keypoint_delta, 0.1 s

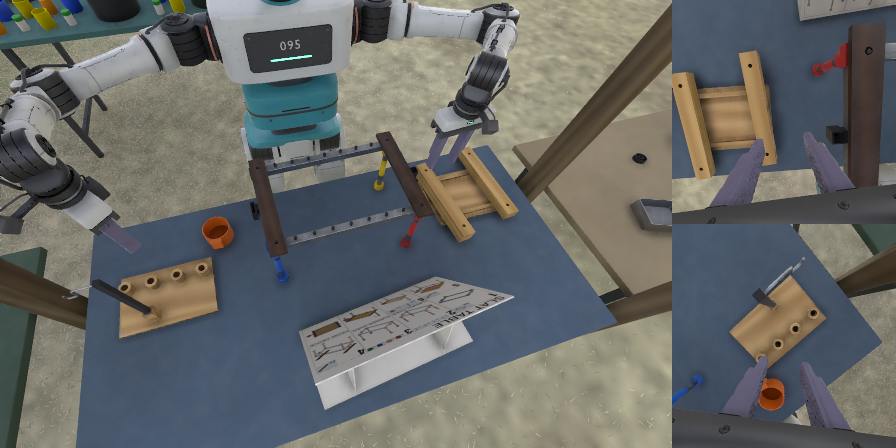R -433 602 307, 0 100 1, -84 -1 54, 46. L 297 631 570, -2 100 2, -93 -1 -36, 56. Base. Camera 854, 2 86 50, 100 -3 0

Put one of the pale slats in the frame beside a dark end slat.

R500500500 L523544505502501501503499499 B500500500
